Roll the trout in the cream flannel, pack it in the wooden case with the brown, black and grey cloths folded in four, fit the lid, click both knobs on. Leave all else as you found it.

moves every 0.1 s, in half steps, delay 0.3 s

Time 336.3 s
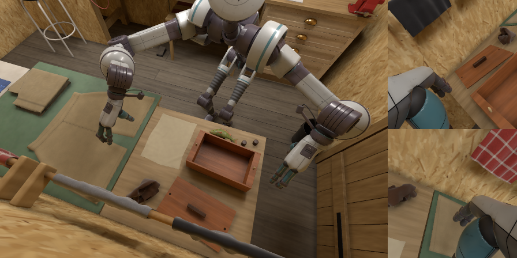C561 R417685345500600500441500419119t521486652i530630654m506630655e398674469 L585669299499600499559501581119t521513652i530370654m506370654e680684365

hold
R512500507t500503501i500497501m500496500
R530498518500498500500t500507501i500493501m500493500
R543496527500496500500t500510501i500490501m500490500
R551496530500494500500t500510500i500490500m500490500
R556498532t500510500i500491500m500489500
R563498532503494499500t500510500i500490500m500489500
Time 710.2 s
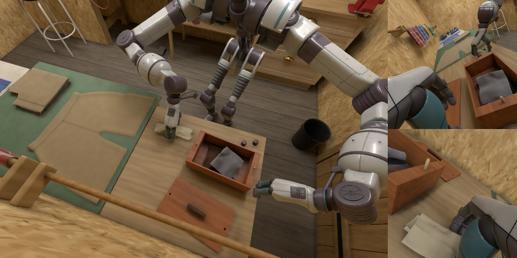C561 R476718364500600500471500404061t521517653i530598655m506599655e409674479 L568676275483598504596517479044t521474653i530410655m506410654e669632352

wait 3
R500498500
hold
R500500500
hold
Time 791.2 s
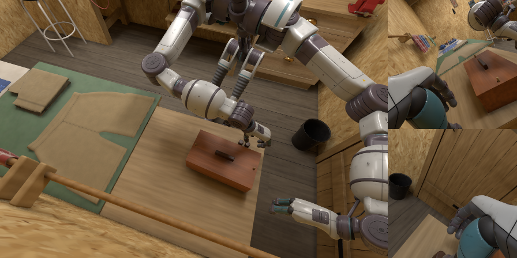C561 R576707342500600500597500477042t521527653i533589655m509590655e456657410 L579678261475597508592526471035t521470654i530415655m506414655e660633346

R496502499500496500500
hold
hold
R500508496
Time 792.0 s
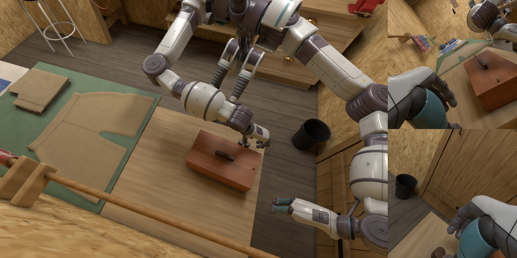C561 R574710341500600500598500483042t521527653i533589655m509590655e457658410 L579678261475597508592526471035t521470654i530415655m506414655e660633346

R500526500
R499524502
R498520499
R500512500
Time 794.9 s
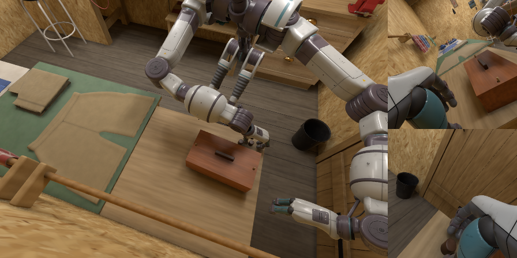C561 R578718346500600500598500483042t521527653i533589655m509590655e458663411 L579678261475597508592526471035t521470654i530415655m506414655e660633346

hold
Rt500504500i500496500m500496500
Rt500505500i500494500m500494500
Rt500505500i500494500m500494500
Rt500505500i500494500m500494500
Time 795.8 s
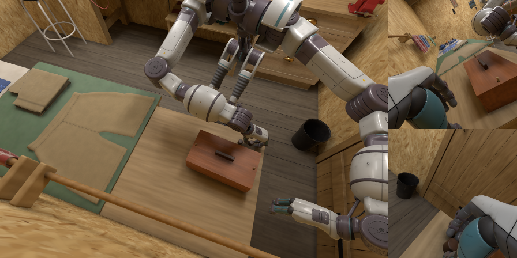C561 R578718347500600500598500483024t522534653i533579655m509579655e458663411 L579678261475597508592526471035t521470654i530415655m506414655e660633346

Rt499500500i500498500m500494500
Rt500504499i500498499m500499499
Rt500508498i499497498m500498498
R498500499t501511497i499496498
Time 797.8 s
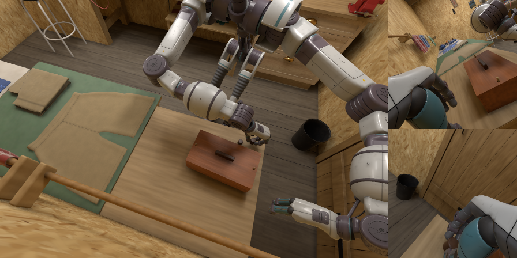C561 R578711347500600500598500483017t522537653i534574655m510575655e457659410 L579678261475597508592526471035t521470654i530415655m506414655e660633346

R500480500
R501462498
R501450498
R501448498e499466491
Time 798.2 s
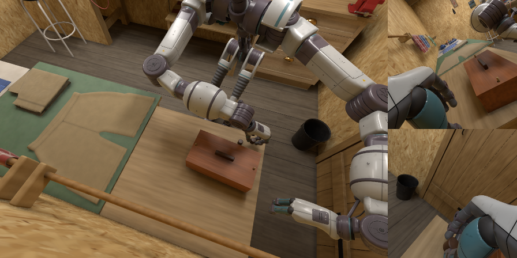C561 R578709347500600500598500483017t522537653i534574655m510575655e457658410 L579678261475597508592526471035t521470654i530415655m506414655e660633346

R500446496t502509498m499495498e500460489
R498448493e498448489
R496448488500502500500e496434488
R495448479500504500500e500442489
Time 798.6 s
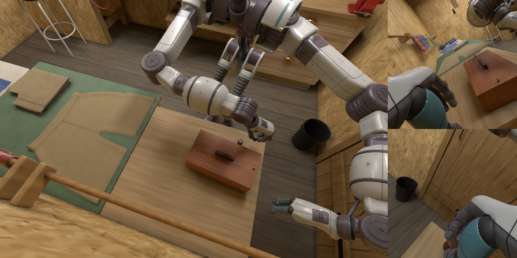C561 R578697346500600500598500483017t522537653i534574655m509575655e456651408 L579678261475597508592526471035t521470654i530415655m506414655e660633346

R491452462500508500500
R487454444500510500500e511452489
R484466434500510500500e513442488
R485480432500510500500e520462486
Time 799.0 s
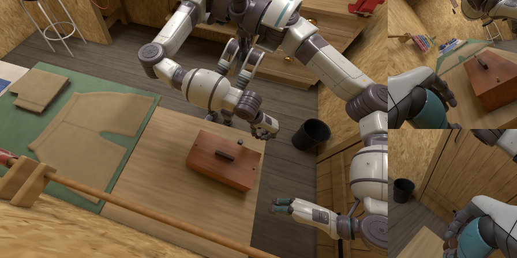C561 R576686339500600500598500478017t522537653i534574655m509575654e456640406 L579678261475597508592526471035t521470654i530415655m506414655e660633346

R484494434500510500500e525488486
R484496434500512500500
R485500439498512499500
R486502441497510501500
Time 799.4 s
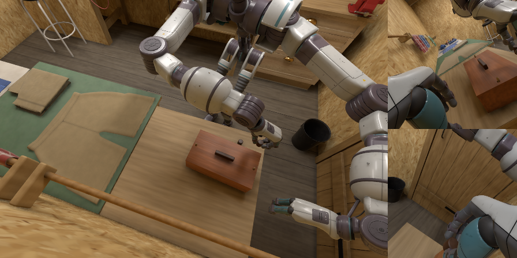C561 R573682325500600501596500471017t522537653i534574655m509575654e461632403 L579678261475597508592526471035t521470654i530415655m506414655e660633346

R486500446497510501500
R488500453498508499500e521494489
R488506459498506499500
R489510466497504501500
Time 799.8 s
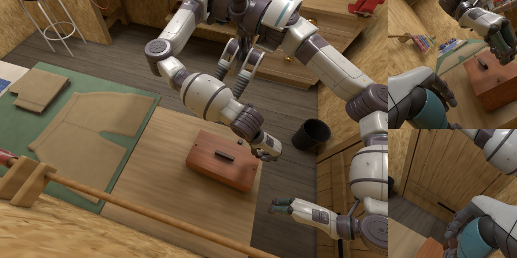C561 R570682313500600501593500464017t522537653i534574655m509575654e466632401 L579678261475597508592526471035t521470654i530415655m506414655e660633346

R493508480
hold
hold
hold
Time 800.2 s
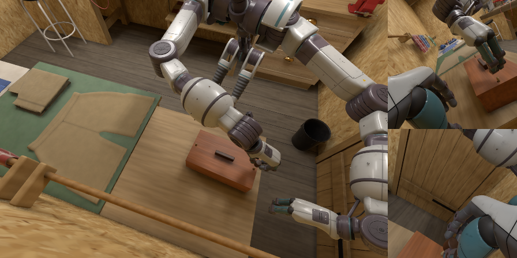C561 R568683306500600500592500462017t522537653i534574655m509575654e470633399 L579678261475597508592526471035t521470654i530415655m506414655e660633346

R500506500
R501512498
R501518498i498494498m500496499
R501518498
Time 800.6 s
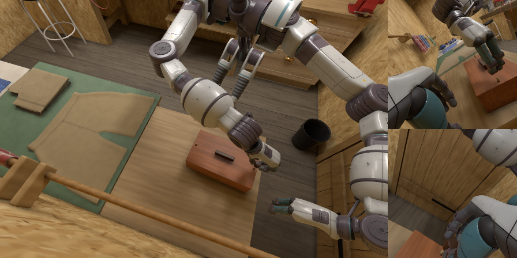C561 R568684306500600500592500462017t522537653i534574655m509575654e469633399 L579678261475597508592526471035t521470654i530415655m506414655e660633346

R502518501
R502514501
R500508500
hold
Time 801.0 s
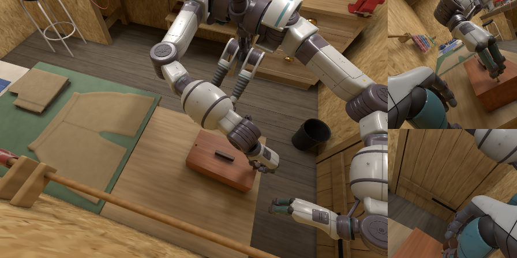C561 R569688306500600500592500461017t522537653i533574655m509574655e470635399 L579678261475597508592526471035t521470654i530415655m506414655e660633346

hold
R500502500
R500504500
R500506500
R500506500
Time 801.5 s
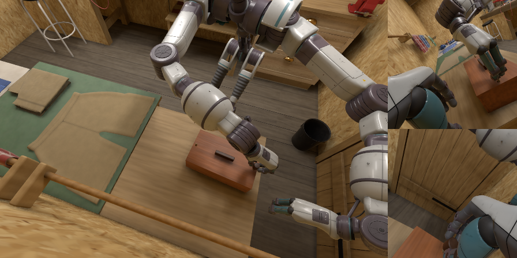C561 R568689306500600500592500462017t522537653i533574655m509574655e470636399 L579678261475597508592526471035t521470654i530415655m506414655e660633346

R500508500
R500508500
R500506500
R500504500
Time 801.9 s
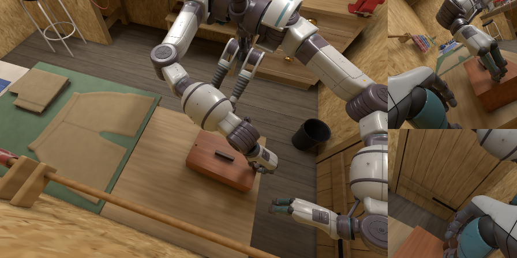C561 R568690306500600500592500462017t522537653i533574655m509574655e470637399 L579678261475597508592526471035t521470654i530415655m506414655e660633346

hold
hold
hold
R500502500t501515496i499492497m500494497
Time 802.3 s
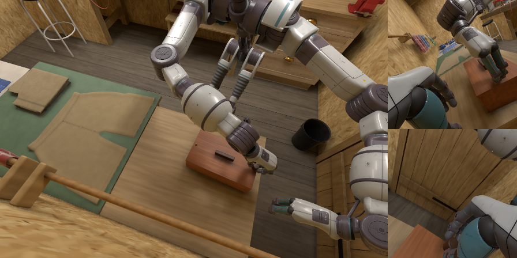C561 R568691306500600500592500462017t522537653i533574655m509574655e470637399 L579678261475597508592526471035t521470654i530415655m506414655e660633346

R500506500t502522494i499489497m499491496
R500508500
R500508500t502522493i498489496m499491496
R500506500m500490496
R502506501i497488496e500496500
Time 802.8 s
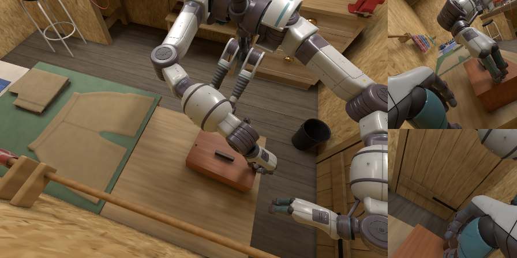C561 R568692306500600500592500462016t522538653i534574655m509574654e470638399 L579678261475597508592526471035t521470654i530415655m506414655e660633346

hold
hold
hold
R500502500
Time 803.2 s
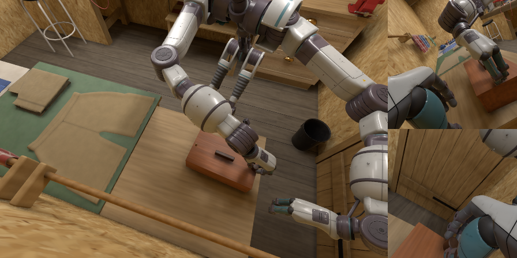C561 R568693306500600499592500461015t521538653i534574655m509574655e470638399 L579678261475597508592526471035t521470654i530415655m506414655e660633346

R500504500
R499506502
R500506500
hold
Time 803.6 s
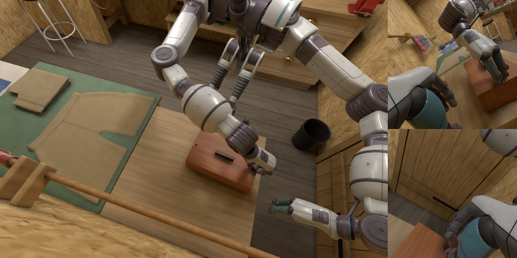C561 R568694306500600500592500462015t521538653i534574655m509574655e470638399 L579678261475597508592526471035t521470654i530415655m506414655e660633346

R500506500
hold
hold
R500508500t504524492i498487495m499489495
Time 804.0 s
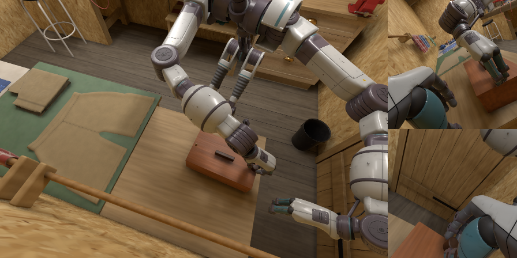C561 R568694306500600499592500462015t521538653i534574655m509574654e470638399 L579678261475597508592526471035t521470654i530415655m506414655e660633346

Rt504528490i497485494m499487494
R500510500
R500512500
R500512500t505528490
hold
R500514500
hold
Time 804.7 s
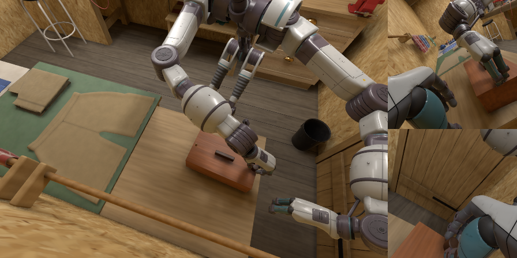C561 R568694306500600499592500461014t521539653i534573654m508574654e470639399 L579678261475597508592526471035t521470654i530415655m506414655e660633346

hold
Rt505533488i497483494m499486494
R500516500t505534487i497483493m499485493
R500518500
R500520500
R500520500502500501500
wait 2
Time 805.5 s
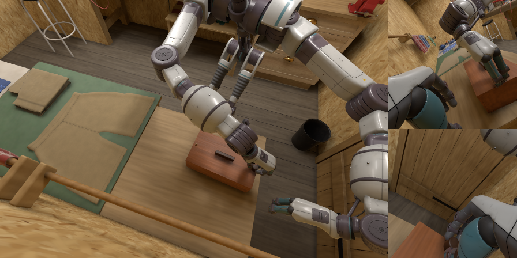C561 R568695306500600499592500461014t521539653i534572654m508573654e470639400 L579678262475597508592526470035t521470654i530415655m506414655e660633346

R500514500
R500512500
R500508500
R500504500
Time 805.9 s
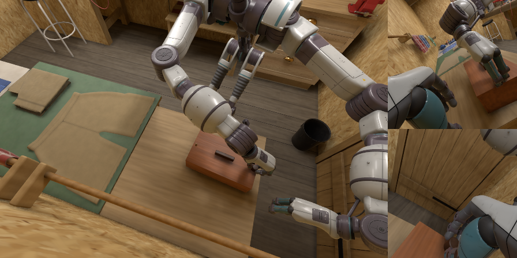C561 R569695306500600499592500461014t521539653i534572654m508573654e470639399 L579678261475597508592526471035t521470654i530415655m506414655e660633346

R500500500
R500496500
R500492500
R500490500
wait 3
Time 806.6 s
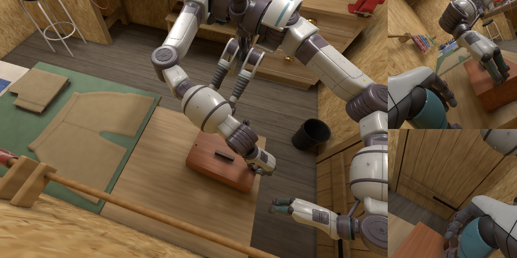C561 R568694306500600500592500461014t521539653i534572654m508573654e470639399 L579678261475597508592526471035t521470654i530415655m506414655e660633346

hold
R502498501
R500500500
R500502500
R500502500
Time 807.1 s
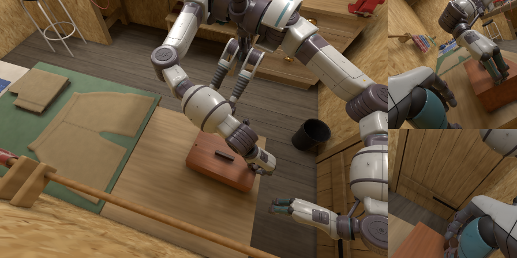C561 R568694306500600500592500461014t521539653i534572654m508573654e470639400 L579678261475597508592526471035t521470654i530415655m506414655e660633346

hold
hold
Rt502518495i498492498m500492497
Rt500499500i500499500m500499500
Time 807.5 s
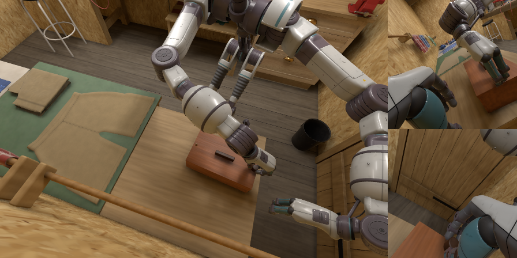C561 R569694306500600500592500461014t521539653i534573654m508574654e470639399 L579678261475597508592526471035t521470654i530415655m506414655e660633346

R499500502i500500499m500501500
Ri500500499
Rt501500500i500501500
Rt500499500m500501500
Rt500496500i500505500m500505500
Rt500493500i500510500m501510500
R500500500t501491500i499513500m501514500
Rt501493500i499510500m501510500
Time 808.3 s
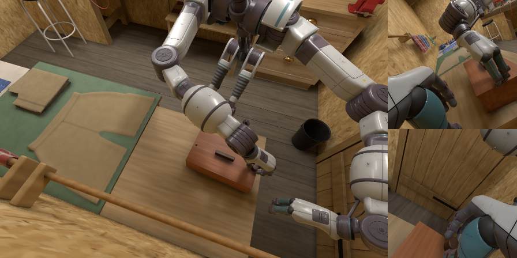C561 R568694306500600500592500461021t521535653i534576655m508578654e470639399 L579678261475597508592526471035t521470654i530415655m506414655e660633346

Ri500505500
Rm500501500
hold
hold
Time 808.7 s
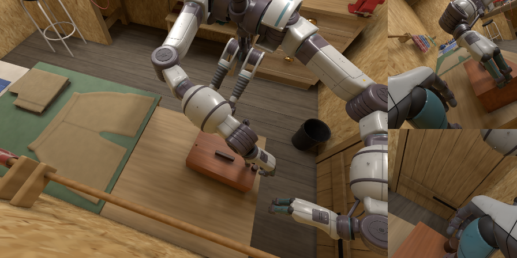C561 R568694306500600500592500461042t521527653i533589655m509590654e470639399 L579678261475597508592526471035t521470654i530415655m506414655e660633346

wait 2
R500480500
R500462500e496472499
R500454500
R500458504
